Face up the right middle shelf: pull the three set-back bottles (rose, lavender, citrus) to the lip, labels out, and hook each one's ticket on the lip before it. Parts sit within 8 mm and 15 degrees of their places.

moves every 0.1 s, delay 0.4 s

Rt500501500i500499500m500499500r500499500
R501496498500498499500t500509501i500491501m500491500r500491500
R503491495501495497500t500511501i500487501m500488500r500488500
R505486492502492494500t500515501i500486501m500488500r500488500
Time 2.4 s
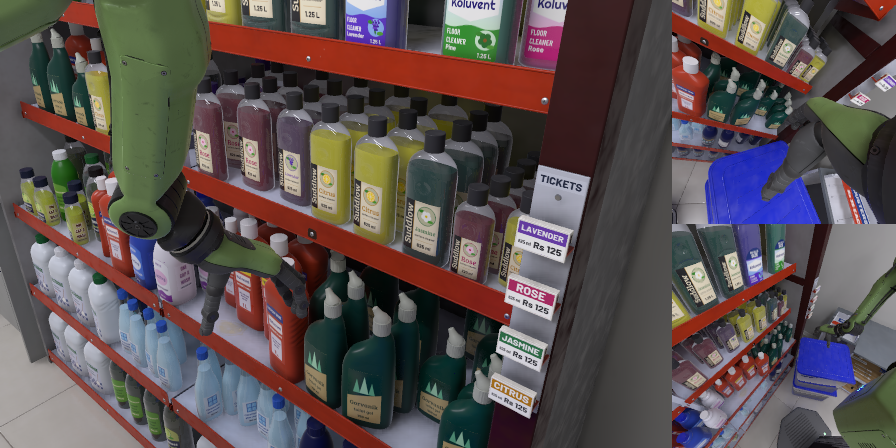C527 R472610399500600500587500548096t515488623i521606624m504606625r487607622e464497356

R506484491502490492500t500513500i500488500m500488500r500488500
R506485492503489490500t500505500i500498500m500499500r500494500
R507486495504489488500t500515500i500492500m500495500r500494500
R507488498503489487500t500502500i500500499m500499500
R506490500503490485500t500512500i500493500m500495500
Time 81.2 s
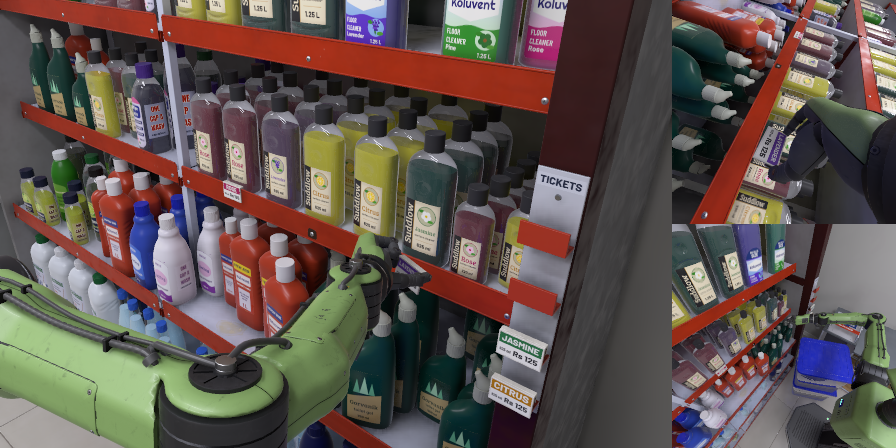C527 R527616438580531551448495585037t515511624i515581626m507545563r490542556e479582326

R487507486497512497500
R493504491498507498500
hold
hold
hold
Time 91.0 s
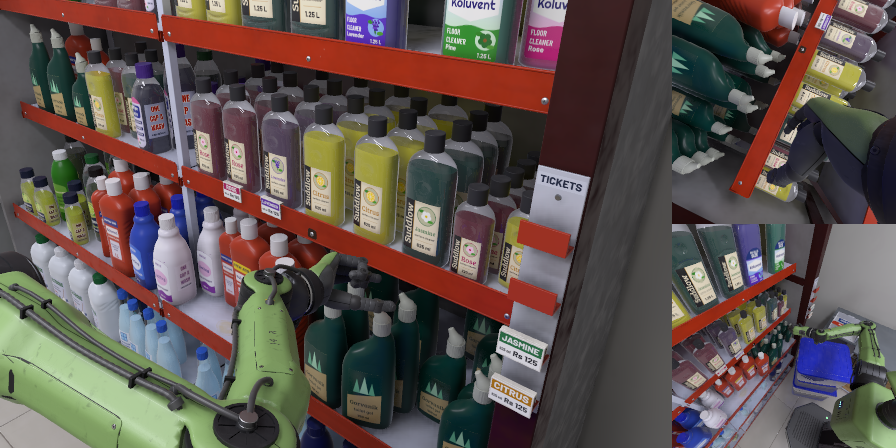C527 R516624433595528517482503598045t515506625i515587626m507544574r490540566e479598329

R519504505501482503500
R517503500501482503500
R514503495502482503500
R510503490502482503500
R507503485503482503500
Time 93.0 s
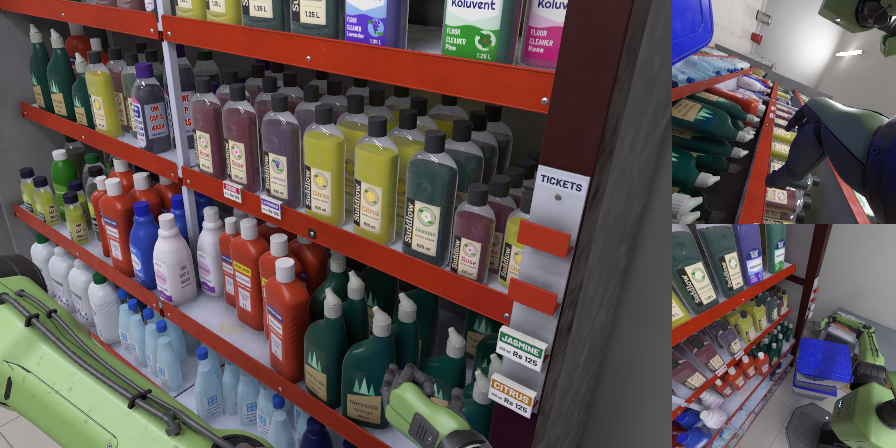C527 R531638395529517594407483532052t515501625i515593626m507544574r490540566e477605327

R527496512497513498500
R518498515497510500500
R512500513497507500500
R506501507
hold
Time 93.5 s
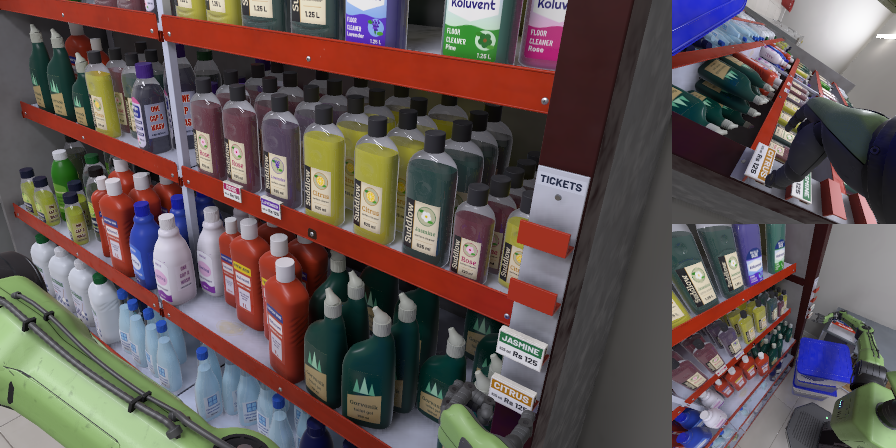C527 R551634385555509583417497556052t515501625i515593626m507544574r490540566e478606329

hold
hold
hold
R499499501t500503500i500497500
Rt500511500i500489500
Rt500511500
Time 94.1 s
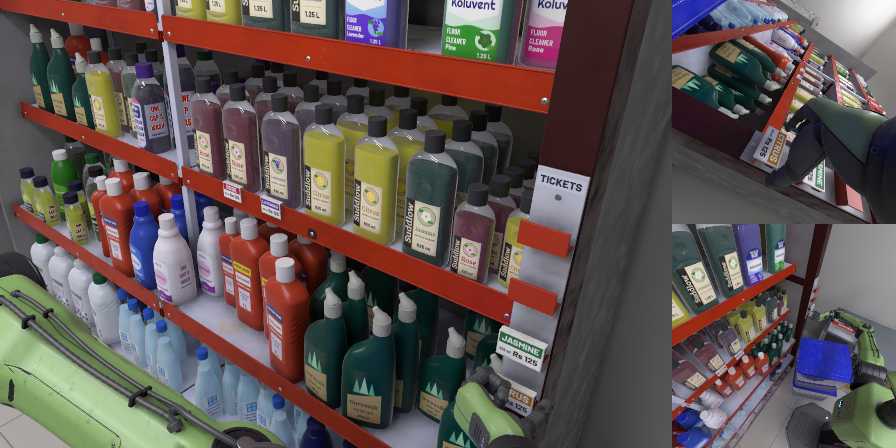C527 R557633390564512576423500564052t515501625i515593626m507544574r490540566e478604329

Rt500511500i500490500
Rt500501500i500499500
Rt500504500i500495500m500500499r500500499
R499496500500499500500t501508499i501491499m500500497r500500497
R500491500t501510499i501490499
R500489500500499500500t501512499i501488499m500500497r500500497
R499489499501498500500t500513499i501488499m500500497r500500497
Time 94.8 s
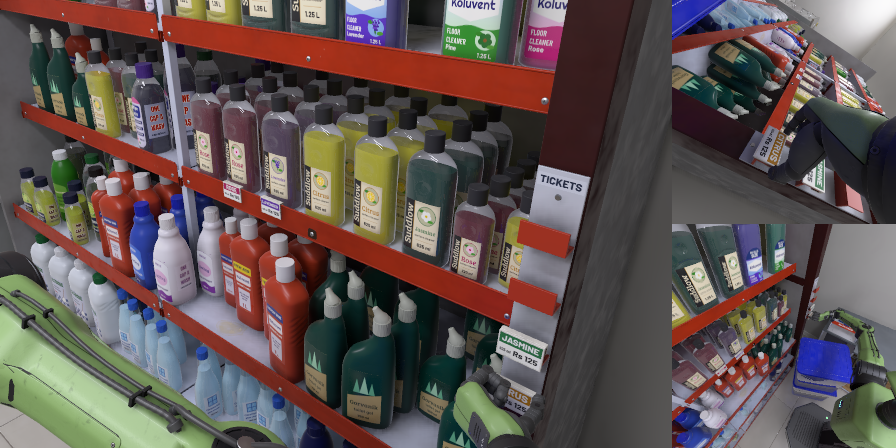C527 R557633390564512576423500564038t515511625i515583626m507544574r490540566e478604329

R495492493502496500500m500500497
R490497488502494500500m500500497r500500497
R482503489501491503500
R474508493500488507500m500500497r500501497
R462513503499484511500
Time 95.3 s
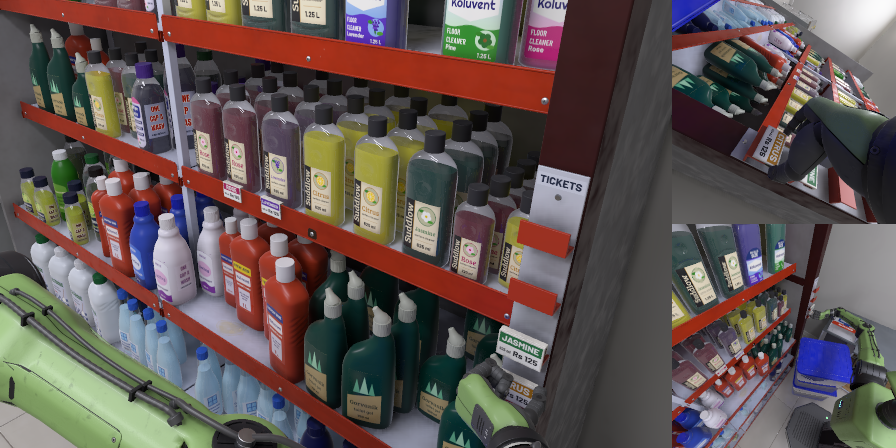C527 R557629390562512578422499562036t515511624i515582625m507544570r490540562e479602329

R454515515499481512500t501513499m500500497r500501498
R456513531499483511500
R464508545498488509500m500501498r500501499
R477501556496496505500
R488495561494503501500
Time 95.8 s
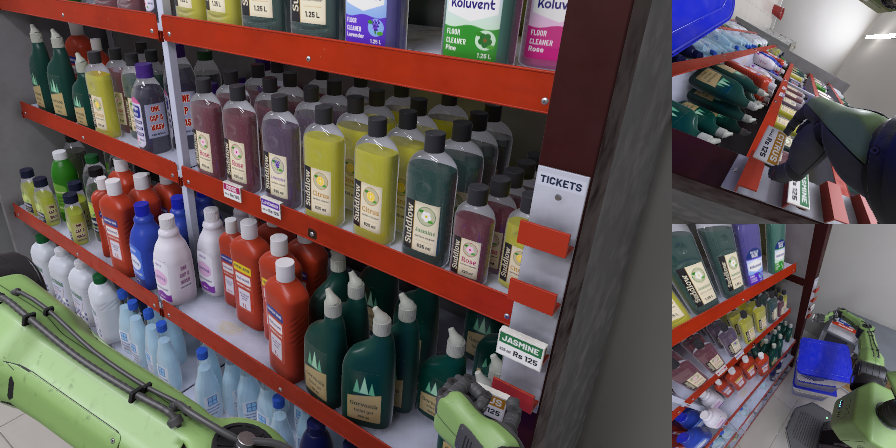C527 R544632386544516588412491546036t515512624i515582625m507544566r490541558e478603329

R497492560493509497500m500501499r500501499
R502491555493513495500
R503491549494516495500
R503491543494517495500
R500492537495518494500
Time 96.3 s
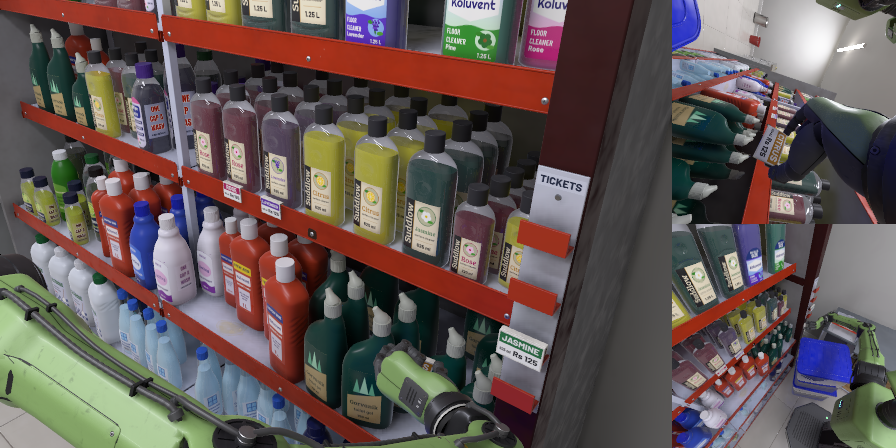C527 R527636411527526593408481533037t515512624i515582625m507545563r490542557e478600328

R497493531496518494500
R493493525497518495500
R490493520497518495500
R486493514498518495500
R482493508498518495500
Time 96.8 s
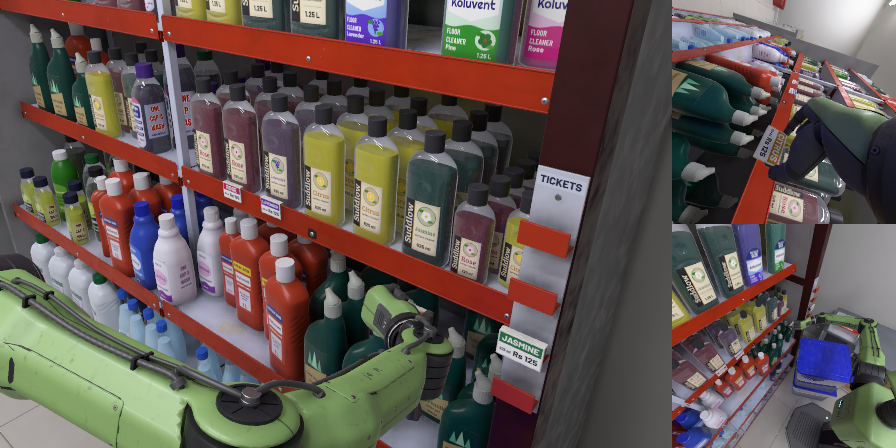C527 R527632435554532578419494559037t515512624i515582625m507545563r490543556e480593330

R479492502499518495500
R478490496499517496500
R482489493499515496500
R487490492500512496500
R493494494500507498500
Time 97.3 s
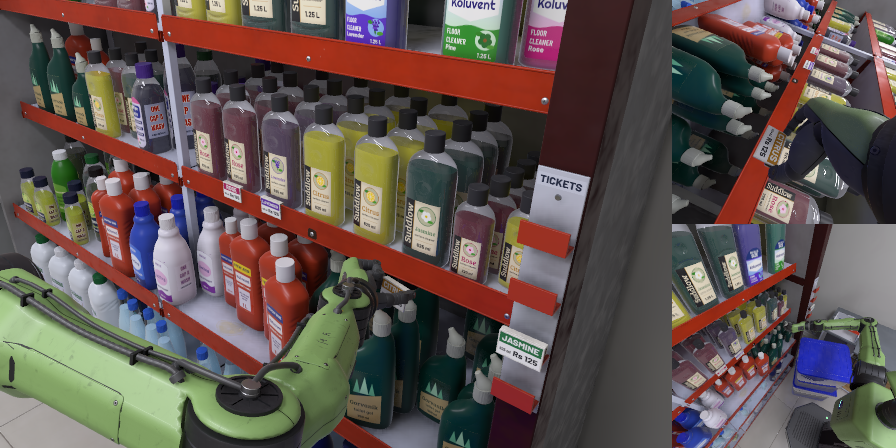C527 R521628444579529553443504582037t515512624i515582625m507545563r490543556e481592330

hold
hold
hold
hold
hold
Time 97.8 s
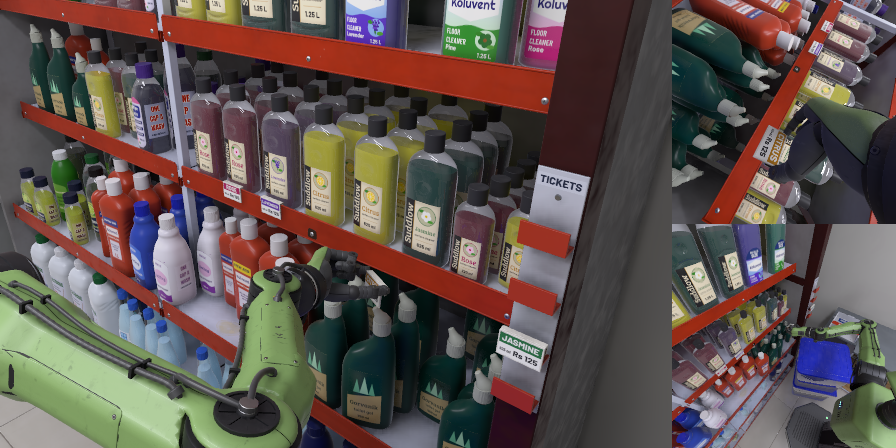C527 R513623440591524532465507593037t515512624i515582625m507545563r490543556e480595330

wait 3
B500500503
B500500515
B500500532
B500500548
R499500502t502513499 B500500559
B500500566
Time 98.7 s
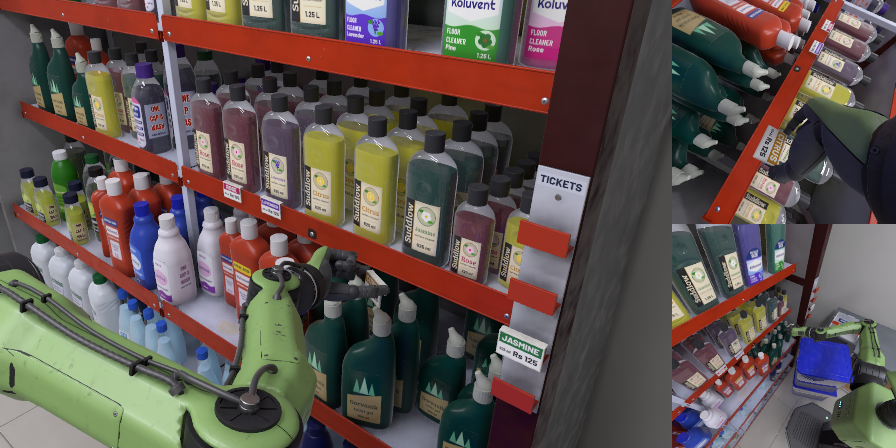C527 R513623441591524533465507593037t515512624i515582625m507545563r490543556e480594330

B500500569
B500500567
B500500562
B500500552
B500500539
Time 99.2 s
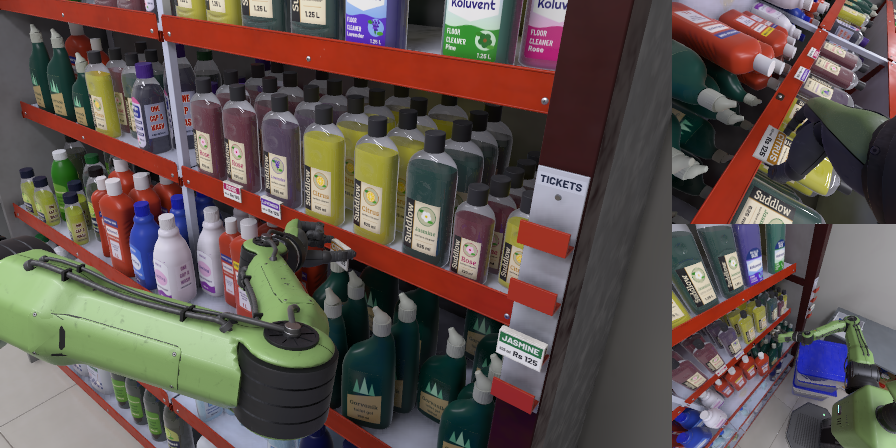C527 R500623467584524549448507585037t516512624i515582625m507545563r490543556e487594353

B500500523
hold
R501500499
hold
hold
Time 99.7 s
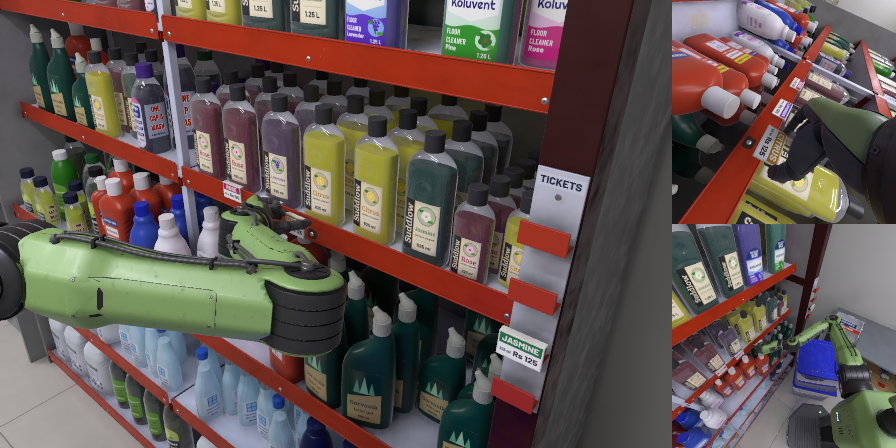C527 R477623496571524566431507572037t516512625i515582625m507545563r490543556e490594380

hold
R508500507501498500500
R517500513503495501500
R521500514504494501500
R520500512504495501500
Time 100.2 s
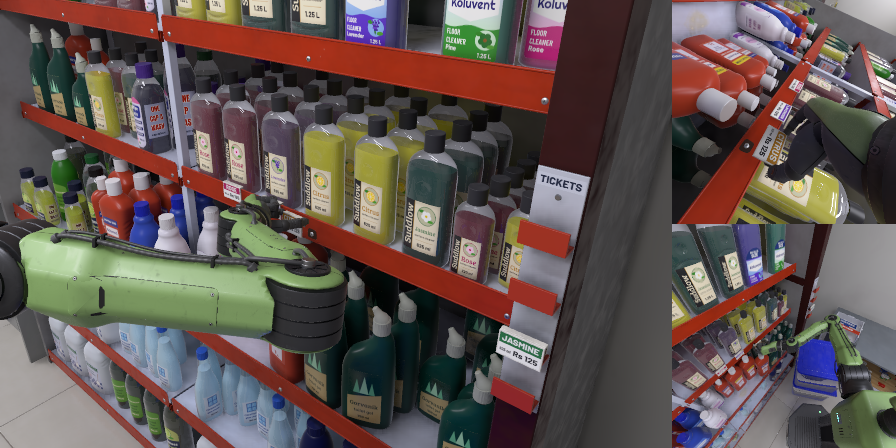C527 R476623496571524566431507572037t516512625i515582625m507545563r490543556e490594382

R512500507502497500500
hold
Rt500512499
hold
hold
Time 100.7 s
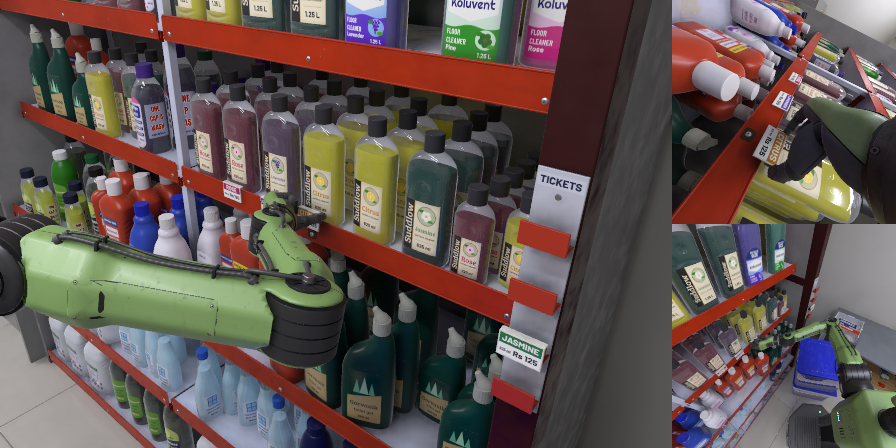C527 R485623502565522573425502566037t516512625i515582625m507545563r490543556e489599381

hold
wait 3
R502500502502499500500
R504501504504498499500
R503504503503498499500
R501507501
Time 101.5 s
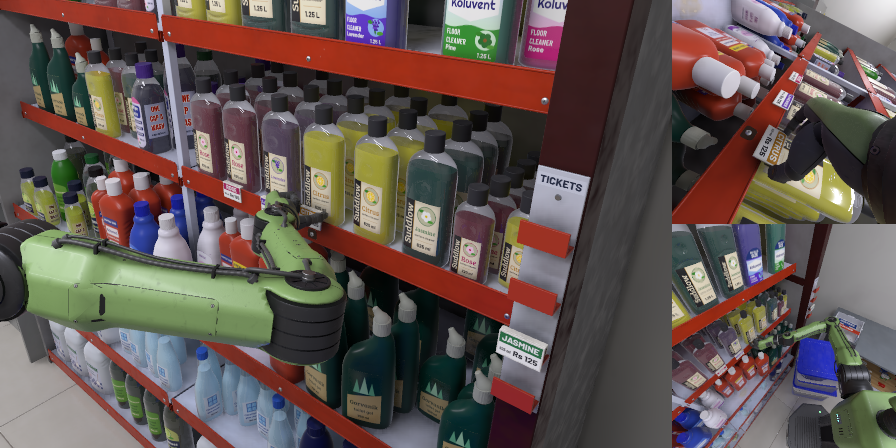C527 R485623502565521573425503566037t516512624i515582625m507545563r490543556e490598382

R499507500501500500500
R499506499
hold
R500501500
hold
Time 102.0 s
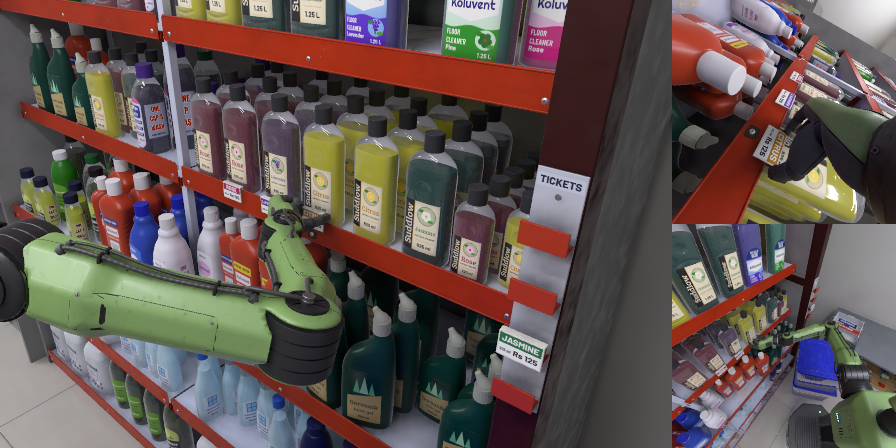C527 R486625504563518575423501564037t516512624i515582625m507545563r490543556e489605381

R499500500
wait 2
Rt500506500i501494500
Rt501500500i500499500
Rt500498500i500502500
Rt500497500i500503500
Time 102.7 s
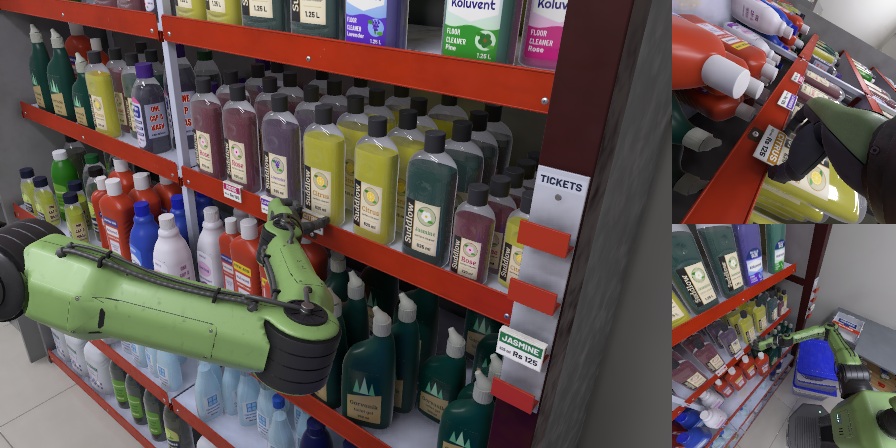C527 R486626503563518575423501564037t515512624i515582625m507545563r490543556e488608381

Rt500497500i500504500
Rt500497500
hold
hold
R497499498498501500500t500499500
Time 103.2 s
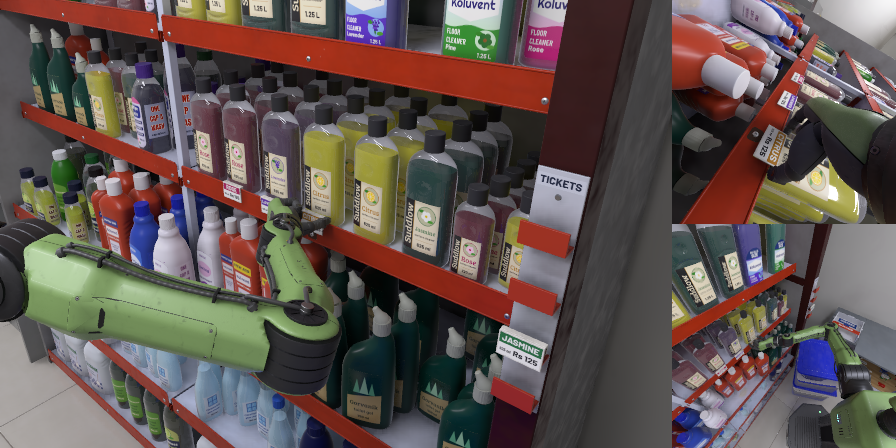C527 R486626503563518575423501564041t515509625i515584626m507545563r490543556e488608381

R493496493495504501500
R486494489493507502500m500499503r500499502
R477493484494508501500m500499506r500498506
R470494484496504501500i500501500r500498508
R465495488497498502500m500500506r500498506e502482503
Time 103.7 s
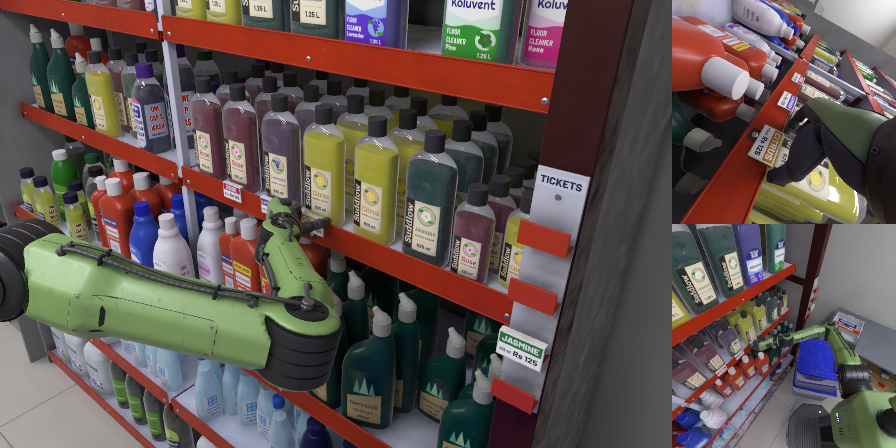C527 R486626503564518575424501565044t515507625i515587625m507545563r490543556e488607381

R464495491498494503500m500500505r500499504
R463496492499493503500m500499505r500500503
R467495493499493503500r500500502
R474496494499494502500
R484498496499496501500
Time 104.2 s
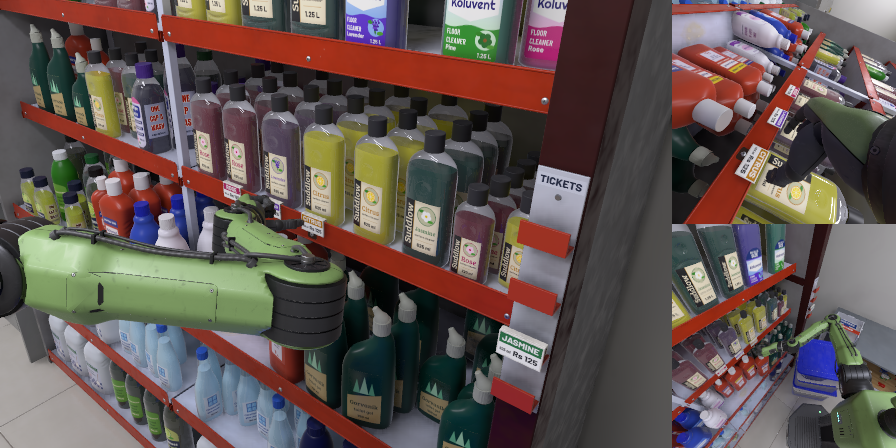C527 R471623495567527569428506569045t515506625i515587625m507544570r490540564e490593382

hold
R499500500
hold
hold
hold
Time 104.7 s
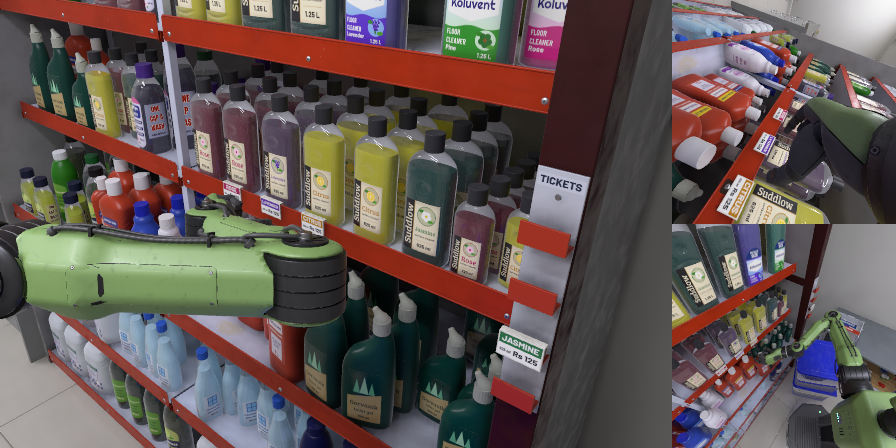C527 R457622491559531575421504561044t515506625i515587625m507543574r490540566e491587384

hold
hold
hold
hold
hold
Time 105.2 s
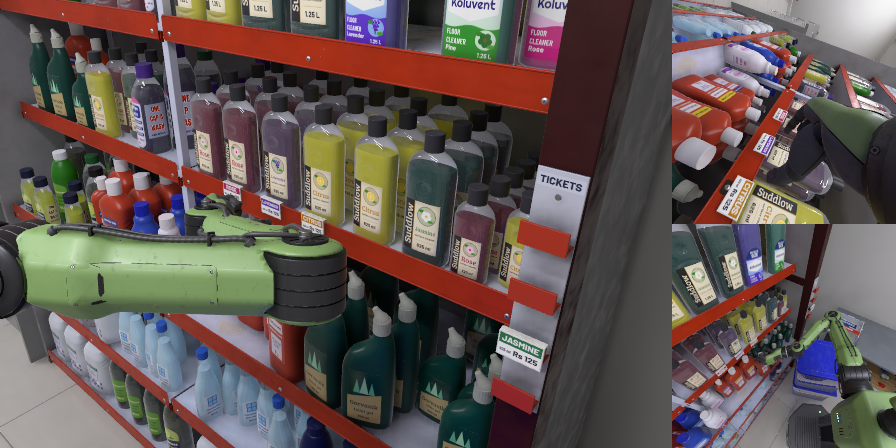C527 R457622491559531575421504561044t515506625i515587625m507543574r490540566e491587384

hold
hold
hold
hold
hold
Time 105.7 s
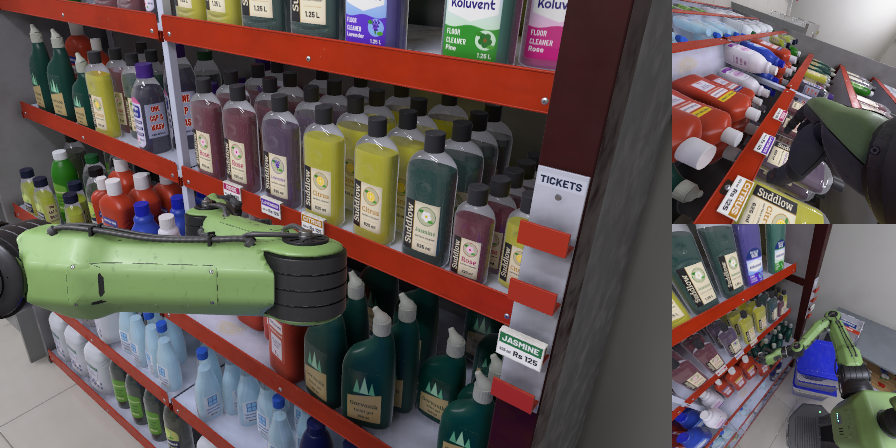C527 R457622492559531575421504561044t515506625i515587625m507543574r490540566e491587384

done
